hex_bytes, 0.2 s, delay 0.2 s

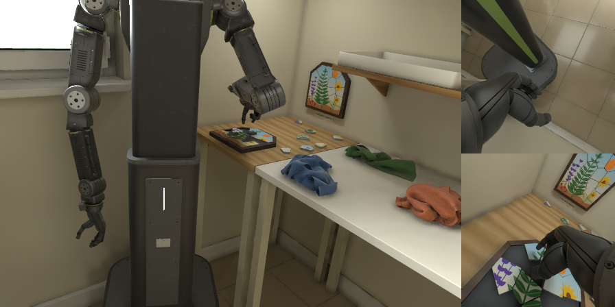R 117 466 1585, -15 97 18, 80 1 60, 25, tips 13 13 105, 13 66 105, 5 37 62, -9 34 55, -18 33 50. L -445 805 1108, -58 80 -19, -80 -60 -8, 40, tips 13 -13 104, 18 -66 105, 3 -66 106, -10 -66 102, -23 -68 92. Base. Camera 1335, 3 37 93, 100 -8 0

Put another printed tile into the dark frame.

857A438067F37F980CAEE8008008008008008008008008008008008008008008007FD7FE7FB800800800805800800800800800800800800800800800800800800800800800800
